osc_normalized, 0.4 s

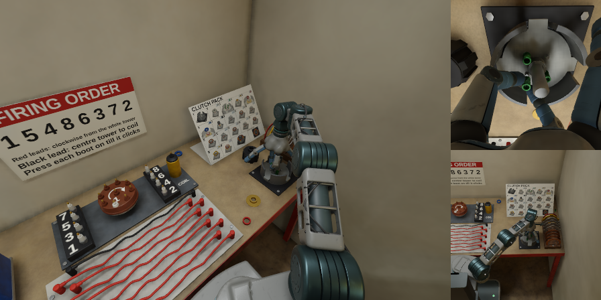R 354 -487 935, 0 8 -100, -70 71 6, 11, tips 0 -16 157, 116 0 144, 0 14 157, -116 0 144. Base. Camera 4 106 1565, 57 -51 -64, -66 -75 0

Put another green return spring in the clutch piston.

[-0.003, -0.001, -0.099, -0.005, -0.026, 0.001, 0.90, 0.000, 0.000, 0.000, 0.000, 0.000, 0.000, 0.000, 0.000, 0.000, 0.000, 0.000, 0.000, 0.000, 0.000, 0.000]
